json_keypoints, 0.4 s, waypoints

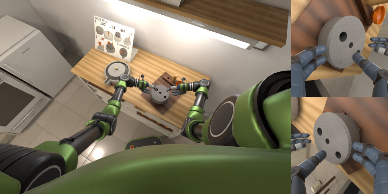R 462 -289 117, 23 58 -78, -16 -77 -62, 50, tips 0 -34 145, 12 33 147, -12 33 146. L 505 -144 116, -10 -61 -79, -27 -74 61, 50, tips 0 34 146, 12 -33 146, -12 -33 146. Base. Camera 93 -14 947, 40 -8 -91, -20 -98 0
{"right": {"points": [434.2, -358.2, 210.4, 468.0, -261.8, 138.4, 456.7, -315.6, 95.1], "thumb": [0.0, -34.1, 145.2], "index": [11.5, 32.9, 146.8], "middle": [-11.5, 33.0, 146.5]}, "left": {"points": [516.9, -70.3, 209.8, 495.6, -169.6, 136.9, 514.4, -117.7, 94.2], "thumb": [0.0, 33.9, 145.6], "index": [11.5, -33.0, 146.4], "middle": [-11.5, -33.0, 146.4]}, "base": [0.0, 0.0, 0.000]}

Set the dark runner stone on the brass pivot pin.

{"right": {"points": [438.4, -349.0, 178.4, 472.0, -253.2, 105.5, 460.6, -307.2, 62.7], "thumb": [0.0, -33.7, 145.1], "index": [11.5, 32.5, 146.7], "middle": [-11.5, 32.7, 146.4]}, "left": {"points": [515.7, -75.7, 178.0, 494.2, -174.9, 105.1, 513.0, -122.9, 62.3], "thumb": [0.0, 34.2, 145.7], "index": [11.5, -33.3, 146.4], "middle": [-11.5, -33.3, 146.4]}, "base": [-0.1, -0.1, 0.000]}
